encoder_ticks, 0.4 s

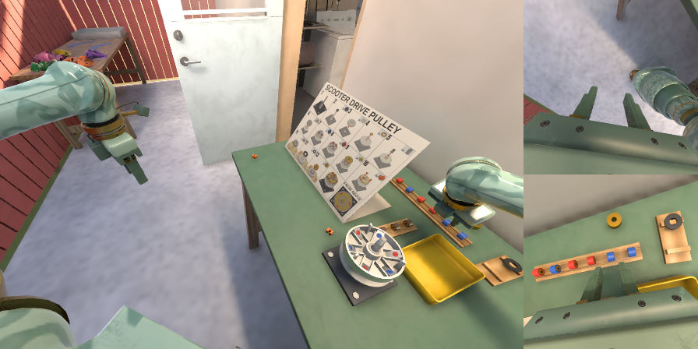R joints 89 42 -99 81 83 -92 -52, 613 -351 65, 32 -38 -87, -79 -61 -2, 29. L joints 68 90 -55 117 131 -116 -134, 369 449 182, 1 0 -100, -34 -94 0, 48. Torso joints 324. Base. Camera 148 29 523, 67 25 -70, 35 -94 0
3066,2523,922,2967,2993,1001,1453,29,2817,3067,1427,3375,3536,726,520,48,324,0,0,2048

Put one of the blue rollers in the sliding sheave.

3062,2522,922,2960,2989,1008,1446,29,2816,3067,1426,3376,3532,727,521,48,324,0,0,2048
